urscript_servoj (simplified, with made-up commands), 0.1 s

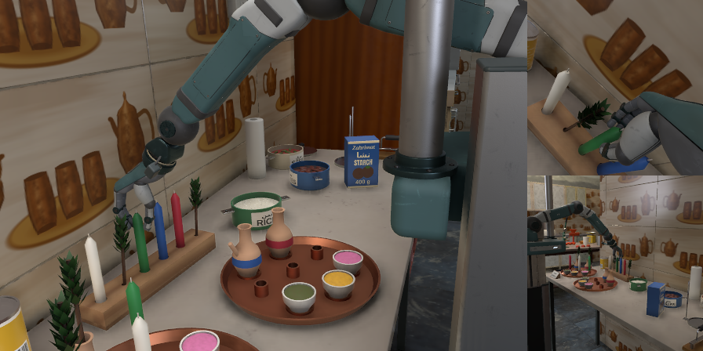R joints -87 62 71 9 0, 80 713 149, 0 0 -100, 5 100 0, 26, tips 15 26 124, 24 68 125, 6 67 125. Torso joints 872. Base. Camera -639 168 529, 89 33 -32, 33 -94 -5
servoj([-1.5215, 1.0902, 1.2472, 0.1593, 0.0014])
rq_move(185)
set_thumb([0.015, 0.026, 0.124])
set_index([0.024, 0.068, 0.125])
set_middle([0.006, 0.067, 0.125])
set_torso([0.872])
set_base([0.000, 0.000, 0.0000])

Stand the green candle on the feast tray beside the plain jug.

servoj([-1.5209, 1.1052, 1.2454, 0.1444, 0.0010])
rq_move(202)
set_thumb([0.015, 0.030, 0.124])
set_index([0.024, 0.064, 0.125])
set_middle([0.006, 0.062, 0.125])
set_base([0.000, 0.000, 0.0006])
